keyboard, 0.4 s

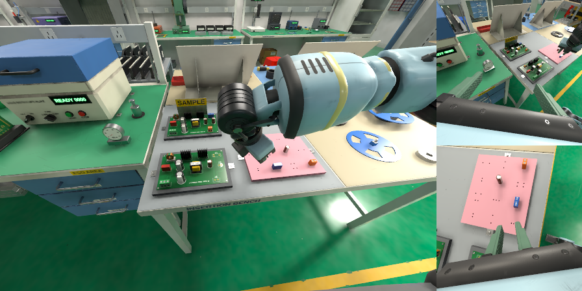R 119 325 284, 42 87 25, 51 1 -86, 25. L -423 134 145, 44 52 73, 81 13 -58, 110. Base. Head -3 45. Camera 420, 0 71 70, 100 0 0

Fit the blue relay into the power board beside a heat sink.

R> d69 f29 w11 k2 e20 j5
